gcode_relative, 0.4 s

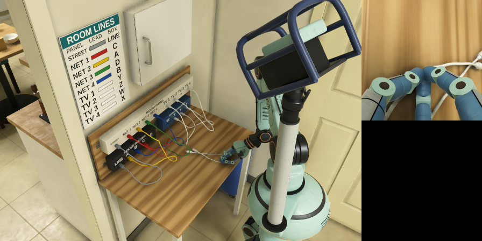R 289 -81 16, 54 54 -65, 84 -42 34, 0, tips 0 -4 148, 7 5 149, -5 5 149. Base. Camera -186 913 1200, 46 -61 -64, -80 -60 -1

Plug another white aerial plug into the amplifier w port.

G91 G1 X0.0 Y0.0 Z0.0 A0.0 B0.0 C0.0 S34.2
M100 (thumb) 0.0 -27.1 1.8
M100 (index) 22.3 13.3 3.8
M100 (middle) -25.3 14.1 2.9
